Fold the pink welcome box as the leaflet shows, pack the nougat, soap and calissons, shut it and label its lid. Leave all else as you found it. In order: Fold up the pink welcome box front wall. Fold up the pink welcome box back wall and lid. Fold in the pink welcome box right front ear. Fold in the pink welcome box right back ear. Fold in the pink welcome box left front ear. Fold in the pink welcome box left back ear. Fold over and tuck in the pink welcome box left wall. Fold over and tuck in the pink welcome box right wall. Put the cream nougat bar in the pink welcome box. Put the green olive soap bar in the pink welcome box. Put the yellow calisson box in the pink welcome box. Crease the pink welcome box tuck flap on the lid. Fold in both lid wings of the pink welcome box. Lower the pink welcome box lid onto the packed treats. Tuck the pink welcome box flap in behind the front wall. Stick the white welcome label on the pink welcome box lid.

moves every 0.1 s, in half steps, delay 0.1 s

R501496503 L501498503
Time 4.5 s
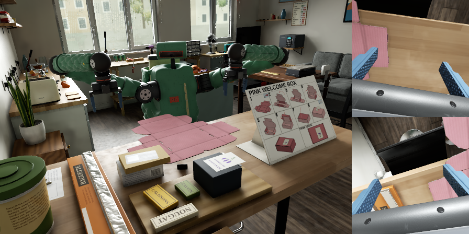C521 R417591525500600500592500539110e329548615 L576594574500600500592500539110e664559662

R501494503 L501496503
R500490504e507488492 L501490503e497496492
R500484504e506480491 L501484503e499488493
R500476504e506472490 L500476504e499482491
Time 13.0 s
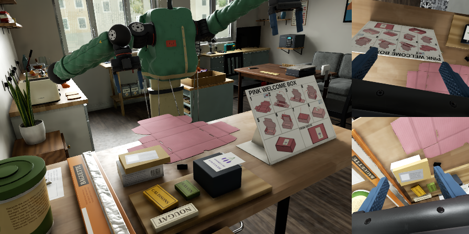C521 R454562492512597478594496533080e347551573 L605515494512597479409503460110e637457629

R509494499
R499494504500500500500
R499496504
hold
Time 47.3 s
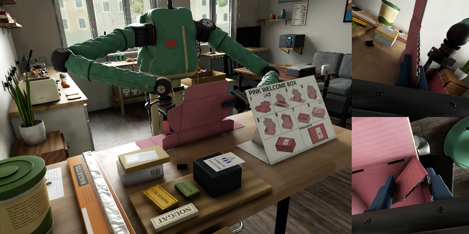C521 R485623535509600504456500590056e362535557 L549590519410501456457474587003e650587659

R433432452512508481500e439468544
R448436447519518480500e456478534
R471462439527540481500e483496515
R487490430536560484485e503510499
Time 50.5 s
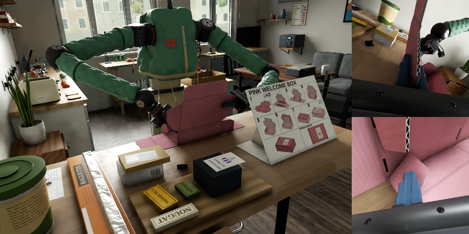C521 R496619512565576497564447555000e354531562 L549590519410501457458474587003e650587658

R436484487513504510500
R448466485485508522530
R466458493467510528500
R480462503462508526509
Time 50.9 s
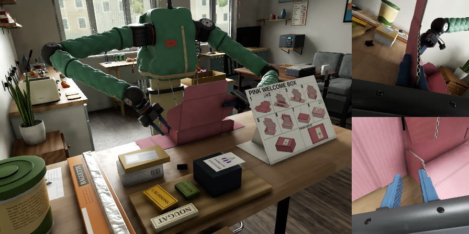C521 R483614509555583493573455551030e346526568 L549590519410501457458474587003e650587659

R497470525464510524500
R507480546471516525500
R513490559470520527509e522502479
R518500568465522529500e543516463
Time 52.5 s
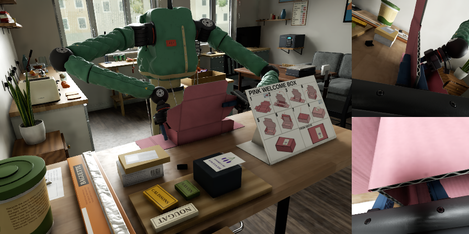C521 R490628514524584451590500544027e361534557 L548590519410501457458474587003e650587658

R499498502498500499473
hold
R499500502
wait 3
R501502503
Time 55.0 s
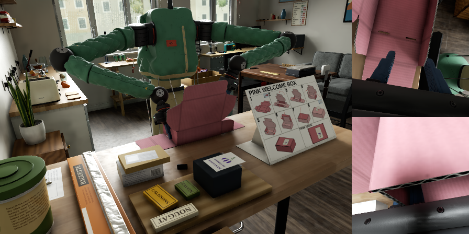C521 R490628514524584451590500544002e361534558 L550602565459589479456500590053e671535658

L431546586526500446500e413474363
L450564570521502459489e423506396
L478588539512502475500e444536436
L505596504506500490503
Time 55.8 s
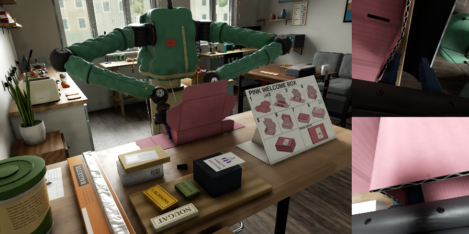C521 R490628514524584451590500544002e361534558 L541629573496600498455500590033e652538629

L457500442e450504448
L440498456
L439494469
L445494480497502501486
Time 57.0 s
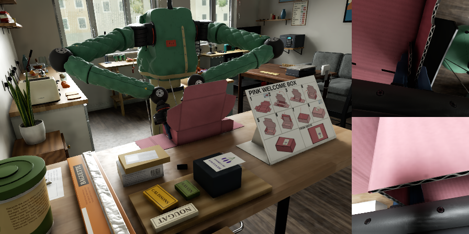C521 R490628514525584451590499544002e361534558 L522628558499600492455506589010e634540611

hold
L499496504505502504504
L502496501505502504528
L509492495507504505500
L515488489509502506540
L531482493506500507523
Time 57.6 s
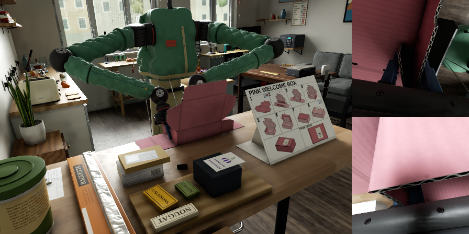C521 R490628514524584451590500544002e361534558 L523627557497600495456504590044e635539612

L543472505503500510500
L562456518497502514500e567482557
L577442529491502518500e584474579
L581434524485508520500
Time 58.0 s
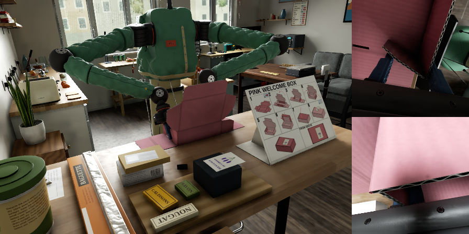C521 R490628514524584451590500544002e361534557 L534620559489599494456501590056e645536620

L579438508480518518500
L571462483470538511500
L563490467458556502484
L562506458451566500500e539504563
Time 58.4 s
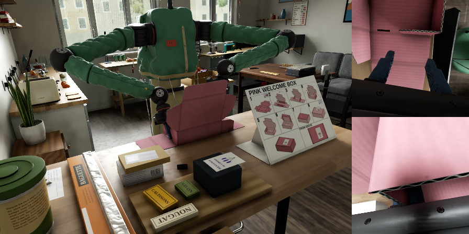C521 R490628514524584451590500544002e361534558 L552610557475594476481519596053e664532644

L561508456449568499469e533506558
L555508460453564498500e524504546
L550508462457560500500e519490533
L540510464461552500485e509484515
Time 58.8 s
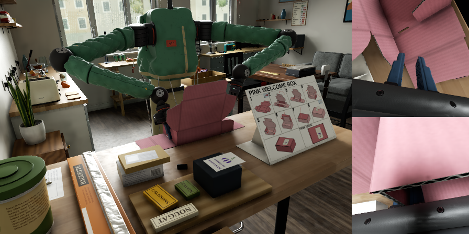C521 R490628514524584451590500544002e361534558 L563612549462584462522549585022e670532654

L529510464464546498500e502490501
L522512468468542500500e497510497
L520512467470540499495
L516514466470540499500
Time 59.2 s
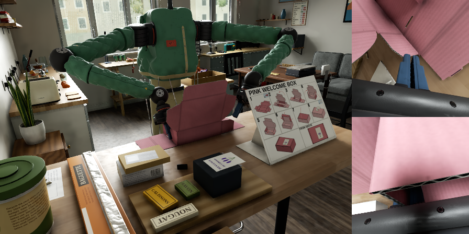C521 R490628514524584451590500544002e361534558 L570615541448574457547567557000e672530658

L512514466472538500500
L507518466472538500500
L481524467478528500500
L453532472487516499500
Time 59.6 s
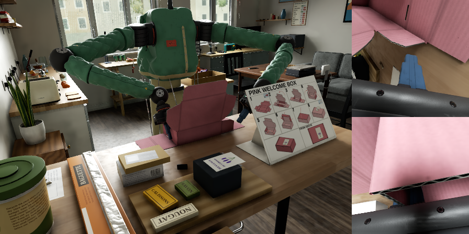C521 R490628514524584451590500544002e361534558 L572619532436565459560575528000e670542658

L442524498
L447512530497502497500e488496476
L448498550497500490500
L447488552495498485500
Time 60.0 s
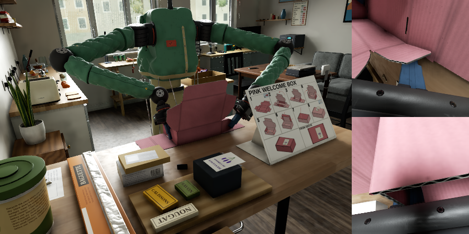C521 R490628514524584451590500544002e361534558 L560624534436565460562575521000e666547653

L446486538493498480500e482434448
L447486520490498477500e476468452
L450486506488496476500e476532473
L448488490485494472500e467572474
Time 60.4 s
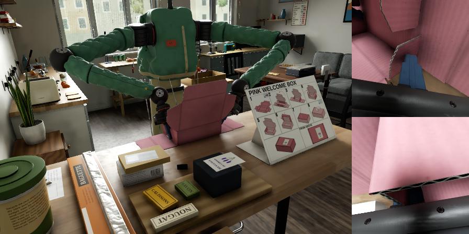C521 R490628515525584452590499544002e361534558 L548622539447572454573565518000e664535645

L445482469481492467500e451562450
L457480452480492468500
L469484442480494475500
L487492456486496486500
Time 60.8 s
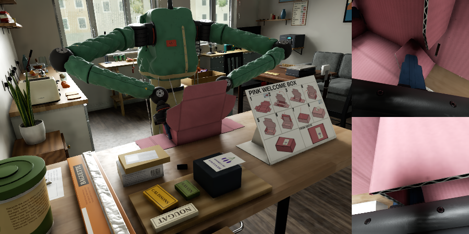C521 R490628514524584451590500544002e361534558 L538619531467575442586549515000e656546637

L498494478493498495500
L506496502499500502500
L507500525504502506500
L518504546513504516500
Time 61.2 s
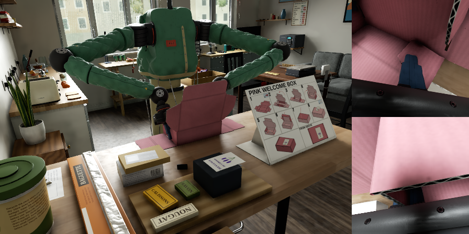C521 R490628514524584451590500544002e361534557 L537618528470574439587547514000e653548633

L533506563522506526500
L551506561527506530500
L563504551524506531500
L572502546523504529500e545482565
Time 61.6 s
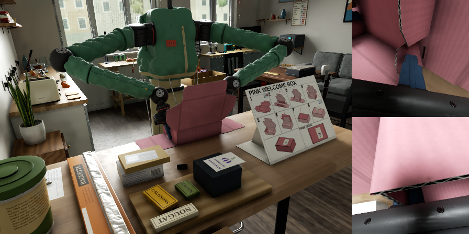C521 R490628514524584451590500544002e361534558 L545620539454575453578560519000e661543643

L586500560519502523500e547502586
L595498575515502517500
L599498581514502512500
L596500577513500512500
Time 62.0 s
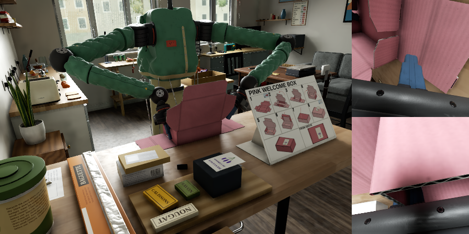C521 R490628514524584451590500544002e361534558 L564620553441572463568569526000e672540663

L581500567509500510500
L562498551508502507500e517502561
L530498527
hold
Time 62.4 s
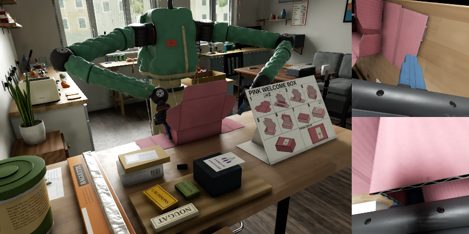C521 R490628515524584451590500544002e361534558 L580620566436570468563571531000e679540684

hold
hold
R500502500499500497500 L499516502
R500500500500500496500 L500536500
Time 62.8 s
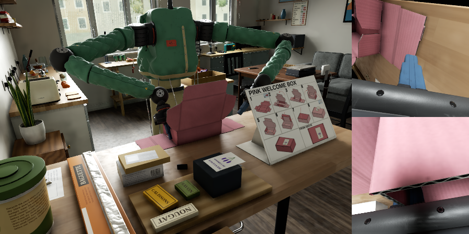C521 R490628515524584452590500544002e361534557 L580621566436570468563571531000e679540685

R498500499502500494500 L498538499
R498498499503500493500 L496530500
R497498501503500493500 L483514495
R497498501503500493500 L470500490
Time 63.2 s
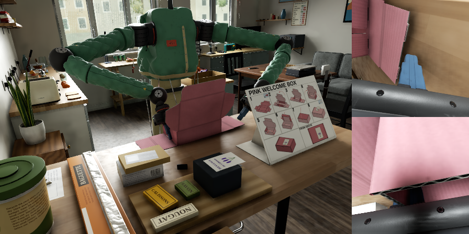C521 R490628514527584453590495544002e359534559 L580629566436570468563571531000e678544683

L463484485499500502500
R499498502 L463470485499500504500
R501498503499500502500 L467448487497500507500e494494476
R501498503499500504500 L468432487494500510510e498490484
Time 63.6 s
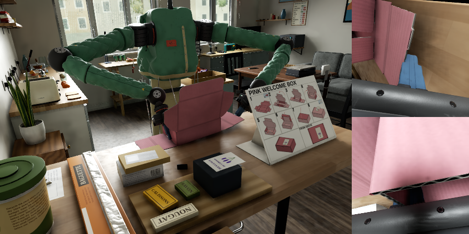C521 R490628514529584454590493544002e358534559 L572625562435569468562573530000e677545678

R503500503498500506500 L465428486494500509507
R503500503495500507500 L457434483497500507540
L445448476497500507500
R501502503498502506500e519498484 L436464472497500507540
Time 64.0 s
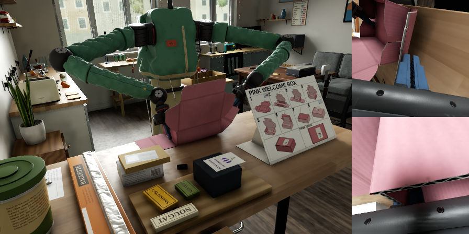C521 R490628514526584452590498544002e360534559 L564610558431563466557577528004e676541674

L432488470497500507540e473514438
L432502470496500505540
R500502500500500500500 L440508473497500503538
L444506478
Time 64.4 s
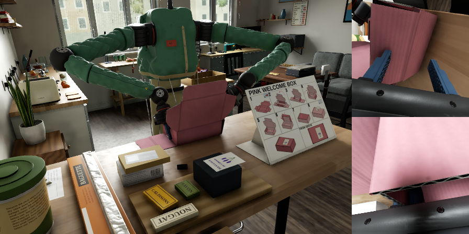C521 R490628514524584452590499544002e361533557 L550609551428560464554580526077e672542663

L450506480501500498500
L452508481504500491495
L461514484513500473500e459448410
L471520491521500454480e446420392
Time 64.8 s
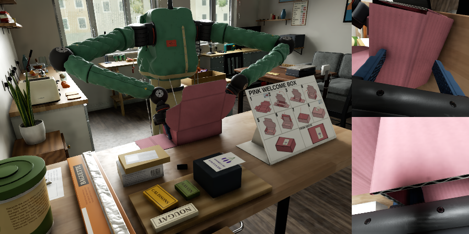C521 R490628514524584452590499544002e361533558 L539611546431564466557577528083e666542650

L485526494522498440500e430412384
L499532497517496431491
L506530496502494430500
L510530491487492430494
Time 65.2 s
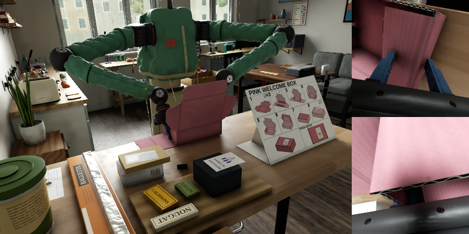C521 R490628514524584452590500544002e361533557 L536617544467591475583541538054e654524628

L518530488475488434500
L519528486466486439496
L523518490467488452500
L527508498474492468483
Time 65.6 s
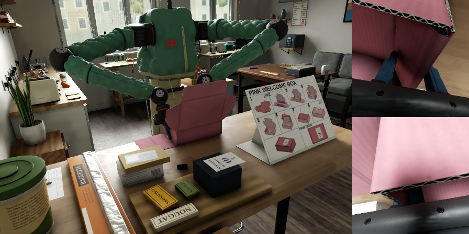C521 R490628514524584452590500544002e361533557 L539623541512590457591507541045e636516610

L527504502480496479500
L518500503487498488490
R501500503 L514500503494498493480
hold
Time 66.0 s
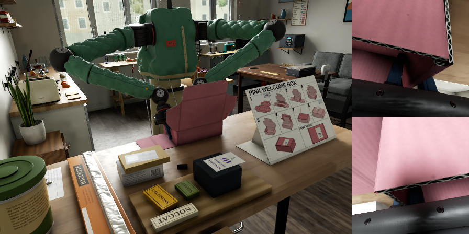C521 R490628514523585452590500543002e362533557 L543624540524581446590502543019e632516607

hold
hold
L500504500
hold
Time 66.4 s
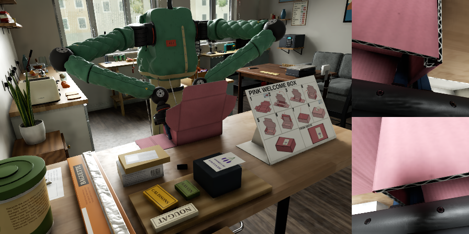C521 R490628514523585452590500543002e362533557 L543624541526580446590500543009e632516607

L500504500500498500496
L500504500500498500508
hold
hold
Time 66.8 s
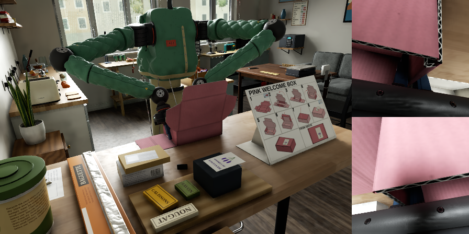C521 R490628514523585452590500543002e362533557 L543624541526580446590500543009e632516607

hold
hold
hold
R500500504503496497518
R500498504509494495528
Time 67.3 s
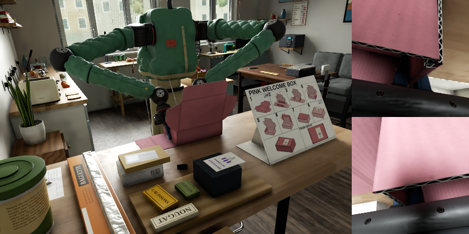C521 R490628514523584452590500543002e362533557 L543624540526580446590500543010e632516607

R500496504516492491500
R500492504522490487500
R498472510524490488500 L501504503
R494450521524490488500 L503508503
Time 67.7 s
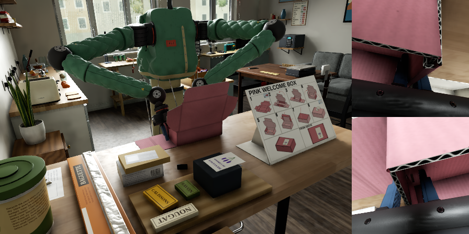C521 R489628514529588462588491547030e359531559 L543624540526580446590500544010e632516606

R484426528522490487500 L505518504
R470414527522490489500e457460532 L505528504
R442428500523490490500e451466541 L505532504
R418456473526490489484e449482546 L507534505500500500500
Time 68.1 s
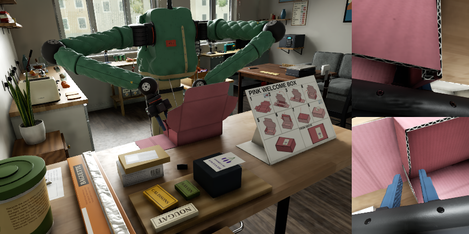C521 R485614519539590479583475550030e349523565 L543626540526581447590500544010e632518606

R404488455530492484500e457500543 L507536505
R405518451536492480470e477514525 L507536503
R409536453541492478500e494526509 L510534502
R414542452544494477500e509534493
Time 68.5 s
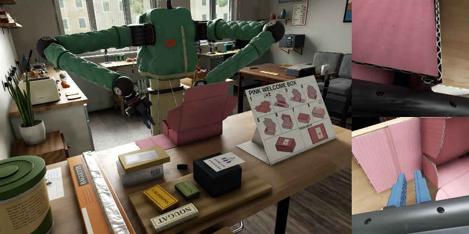C521 R465611510550587503576455547005e339521575 L543627541524583450590500544010e632518607

R423540460541496478500e516538487
R445528471532496480500e520530482
R467514485518496488500 L511532500
R491502496506498496500
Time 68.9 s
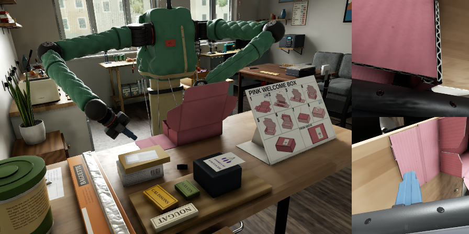C521 R449620501562573529565431533000e340528574 L543628541524583450590500544010e632518607

hold
hold
L509530499491500494490
R501498498 L506526500
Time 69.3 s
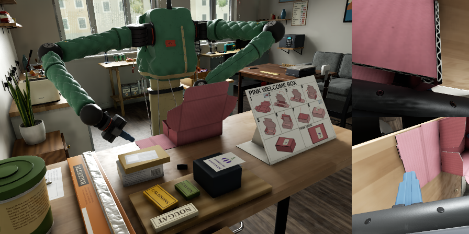C521 R447621500564571531563429531000e341528574 L543628541524584450590500544010e632518607

R501500496 L502518501494500498500
R504508495 L499512502496500500500
R503518497 L497506501495500502500
R502530501 L497504501494500504500
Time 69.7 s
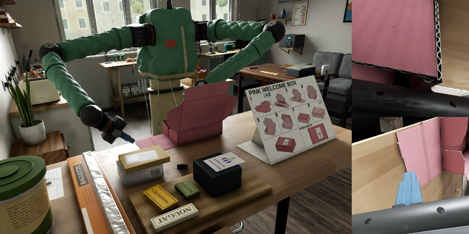C521 R448623498563571531563429531000e342530572 L543628541523584451590501544009e633518607

R504536506 L497502501493500506500
R511524511 L499502502493500508500
R521504513 L500500504493500508500
R534490518500500500500
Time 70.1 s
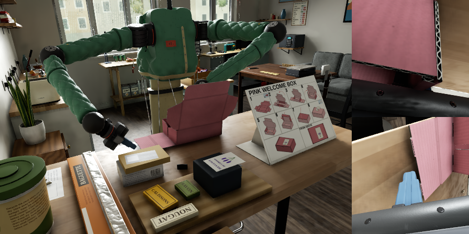C521 R449629499564571531563429531000e343532572 L542628541520584450590505543009e634519609

R539480522501500498500
R537458521502500494500e511498489
R532436517506500490500e508488490 L499502502499500497500
R534426518504500489500 L499504502500500496500
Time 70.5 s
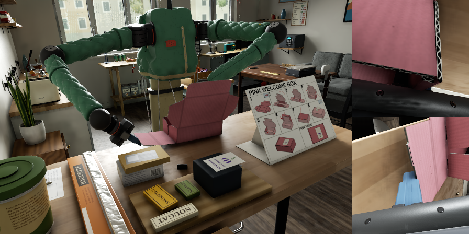C521 R456625502565569532562428530000e344531571 L543627541518584448590507544009e635520609

R539432522503500493527 L499504502500500494500
R550442526502500494500 L499504502501500492500
R559456530502500494540 L499506502501500492500
R568478534505500493540
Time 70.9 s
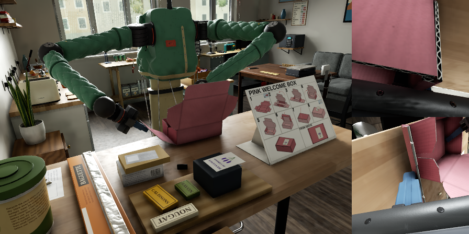C521 R464610507569564534557423528000e342528572 L542628541522584450590503544009e633519608

R570498535505500493540e534514469 L501504503
R565506532502500494540 Le485504490
R557506529501500498524 L501504503496500499500
R552506527
